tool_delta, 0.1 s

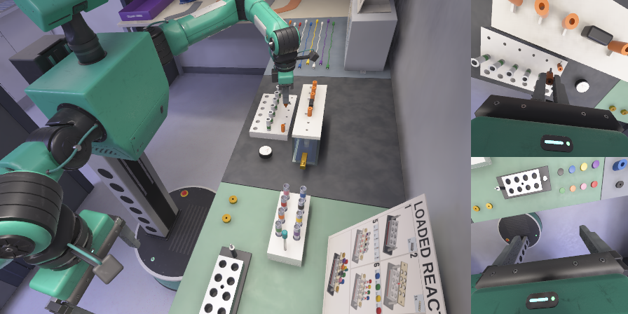R -268 427 149, 0 100 0, -28 0 -96, 110. L 92 591 793, 0 100 0, -9 0 -100, 14. Base. Camera 748, -11 74 67, 99 15 0

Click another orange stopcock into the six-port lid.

R500500500 L505508486500500468486 B500500500
